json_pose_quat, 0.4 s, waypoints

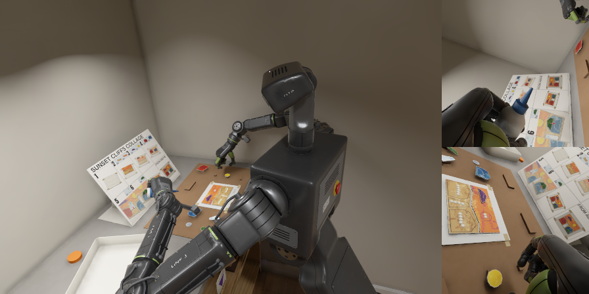R 544 -323 43, -1 4 -100, 45 89 3, 23, tips 16 20 107, 16 74 108, 6 44 74, -10 40 66, -21 39 60. L 522 132 175, 75 -5 -66, -43 73 -54, 4, tips 15 -34 123, 20 -55 125, 4 -52 124, -12 -51 121, -27 -60 109. Base. Camera -222 634 769, 57 -69 -44, -80 -60 -9
{"right": {"position": [0.544, -0.323, 0.043], "rotation": [0.008, -0.233, -0.972, -0.016], "gripper": 0.023, "thumb": [0.016, 0.020, 0.107], "index": [0.016, 0.074, 0.108], "middle": [0.006, 0.044, 0.074], "ring": [-0.010, 0.040, 0.066], "little": [-0.021, 0.039, 0.060]}, "left": {"position": [0.522, 0.132, 0.175], "rotation": [0.376, -0.327, 0.850, -0.172], "gripper": 0.004, "thumb": [0.015, -0.034, 0.123], "index": [0.020, -0.055, 0.125], "middle": [0.004, -0.052, 0.124], "ring": [-0.012, -0.051, 0.121], "little": [-0.027, -0.060, 0.109]}, "base": [0.000, 0.000, 0.000]}

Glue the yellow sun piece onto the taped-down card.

{"right": {"position": [0.528, -0.313, 0.004], "rotation": [-0.001, -0.188, -0.982, -0.002], "gripper": 0.024, "little": [-0.021, 0.039, 0.059]}, "left": {"position": [0.521, 0.132, 0.175], "gripper": 0.000, "thumb": [0.014, -0.040, 0.121], "index": [0.021, -0.051, 0.123], "ring": [-0.012, -0.049, 0.120], "little": [-0.026, -0.059, 0.108]}}
